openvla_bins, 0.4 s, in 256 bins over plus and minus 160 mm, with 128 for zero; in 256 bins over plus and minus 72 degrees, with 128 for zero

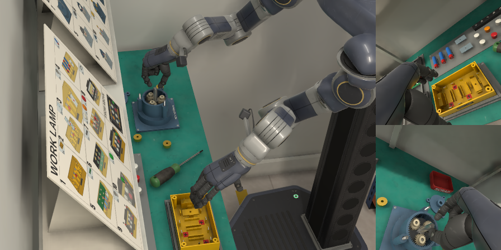R -98 -124 1874, -6 71 70, -99 -15 7, 8, tips 15 31 124, 15 63 125, 7 45 63, -10 43 56, -22 42 51. L 72 167 1552, -3 71 70, 96 -17 21, 96, tips 15 12 123, 21 -106 124, 4 -106 125, -13 -107 122, -28 -104 102. Base. Camera 2146, 3 -71 -70

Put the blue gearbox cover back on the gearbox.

128 124 124 128 128 128 23 128 127 128 128 128 128 127 127 134 128 126 133 128 127 132 128 128 128 128 128 128 255 128 128 128 128 128 128 128 128 128 128 128 128 128 128 128 128 128 128
